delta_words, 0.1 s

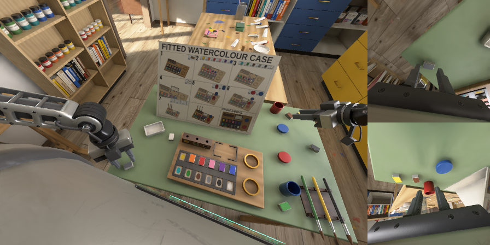R 467 434 333, -29 75 59, -88 4 -48, 32. L -206 470 154, 9 98 -19, 90 0 44, 42. Base. Head 20 56. Camera 509, 0 83 56, 100 0 0

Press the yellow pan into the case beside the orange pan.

R right 45 down 3 away 15 cw 12 tipleft 2 L right 0 E499500
